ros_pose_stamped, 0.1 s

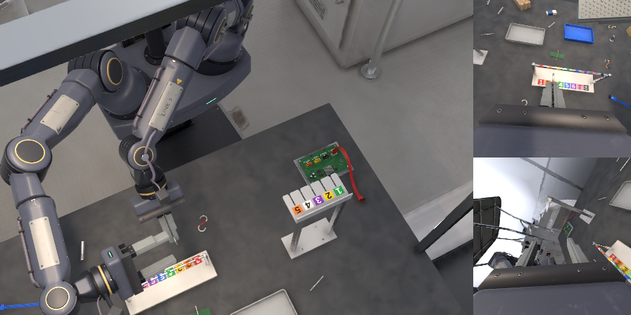R 594 -268 255, 1 99 -16, 44 -15 -88, 60. L 533 -240 134, 65 -9 -75, -8 -100 5, 2. Base. Camera 925 -269 1280, -38 20 -90, 52 85 -3
right_pose: {position: {x: 0.5935, y: -0.2681, z: 0.2549}, orientation: {x: -0.744, y: -0.169, z: -0.153, w: 0.629}}
right_gripper: {position: 0.0597}
left_pose: {position: {x: 0.5326, y: -0.2403, z: 0.1336}, orientation: {x: 0.936, y: -0.027, z: 0.349, w: 0.039}}
left_gripper: {position: 0.0019}
base: {forward: 0.0000, left: 0.0000, turn_left: 0.000}

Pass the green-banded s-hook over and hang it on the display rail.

right_pose: {position: {x: 0.5949, y: -0.2719, z: 0.2574}, orientation: {x: -0.743, y: -0.170, z: -0.153, w: 0.629}}
left_pose: {position: {x: 0.5384, y: -0.2723, z: 0.1179}, orientation: {x: 0.924, y: -0.043, z: 0.379, w: 0.024}}
left_gripper: {position: 0.0000}
base: {forward: 0.0002, left: 0.0000, turn_left: 0.000}
